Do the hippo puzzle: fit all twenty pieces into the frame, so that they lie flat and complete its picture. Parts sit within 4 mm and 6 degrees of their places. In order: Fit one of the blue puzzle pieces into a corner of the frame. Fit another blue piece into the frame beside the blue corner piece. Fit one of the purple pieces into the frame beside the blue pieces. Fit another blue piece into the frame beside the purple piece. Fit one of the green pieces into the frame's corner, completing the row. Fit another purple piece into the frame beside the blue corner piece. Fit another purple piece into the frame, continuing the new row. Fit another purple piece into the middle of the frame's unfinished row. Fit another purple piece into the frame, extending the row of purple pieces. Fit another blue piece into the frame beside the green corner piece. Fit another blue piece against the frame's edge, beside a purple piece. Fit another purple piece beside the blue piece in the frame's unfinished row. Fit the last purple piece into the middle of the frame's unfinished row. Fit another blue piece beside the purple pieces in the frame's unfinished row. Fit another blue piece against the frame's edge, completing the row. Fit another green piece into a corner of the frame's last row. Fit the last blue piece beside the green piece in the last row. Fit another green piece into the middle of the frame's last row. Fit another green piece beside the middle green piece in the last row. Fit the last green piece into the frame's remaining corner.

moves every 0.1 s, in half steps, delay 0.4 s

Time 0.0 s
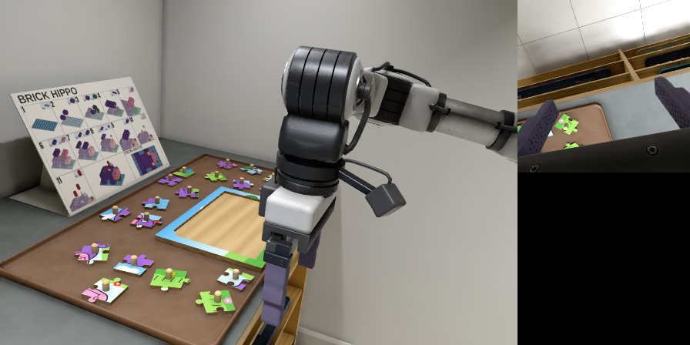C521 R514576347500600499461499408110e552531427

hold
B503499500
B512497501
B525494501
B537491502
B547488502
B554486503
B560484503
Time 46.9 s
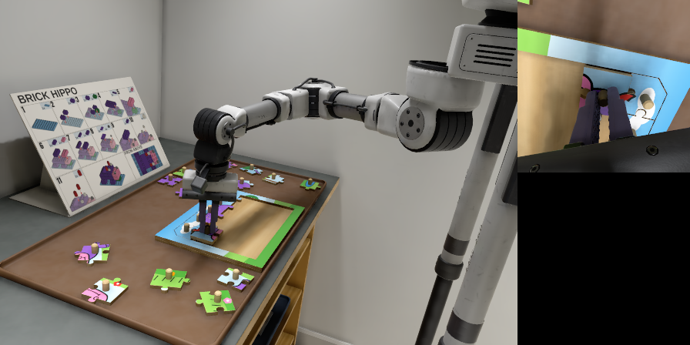C521 R480615447499600500400499493011e537550516

R498512501
R500510500e503514501
hold
R500500500
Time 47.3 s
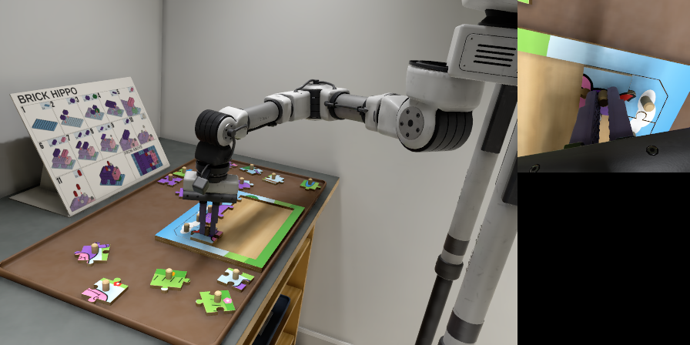C521 R480617447498600498400498492011e538551517

hold
hold
hold
hold
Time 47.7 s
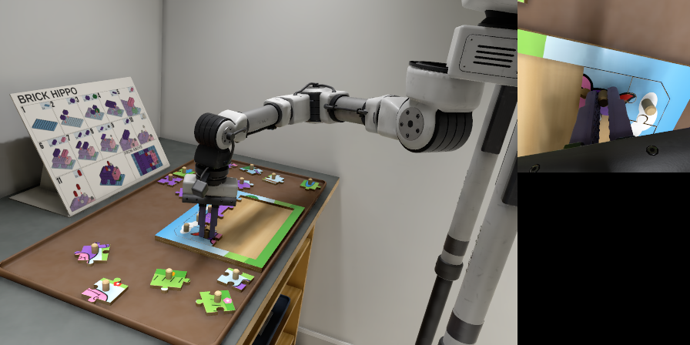C521 R480618447498600498400498492011e539554516

hold
R502500499500500500516
hold
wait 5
R500482500
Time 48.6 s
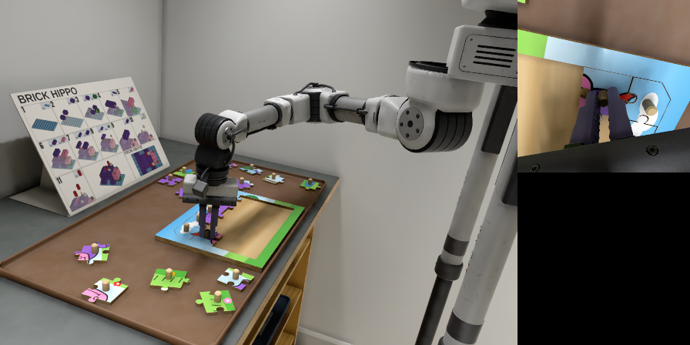C521 R480618447498600498400498492017e539553516

R500458500
R500456516500502500500
R500476539500506500500
R501492569500512500500
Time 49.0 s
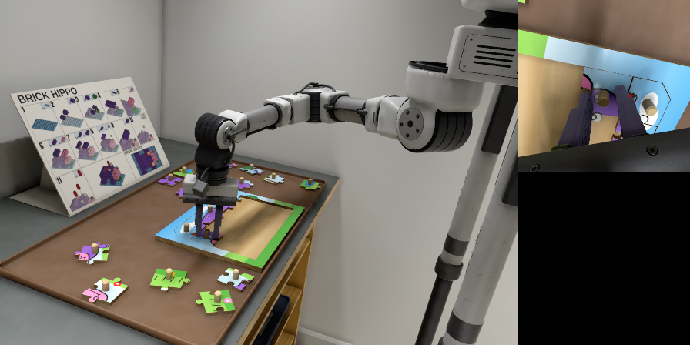C521 R480618447498600498400498492027e539553516

R501498592500516500500
R500498609500518500500
R501500618500520500500
R502500620502520499500
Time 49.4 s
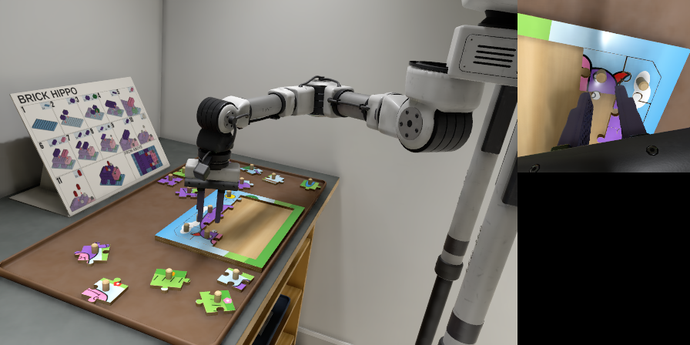C521 R480611453498600498400498495027e541549518

R502500620502520499500
R502500620502520499500e551502512
R500500621500520500500
R500500621500520500500
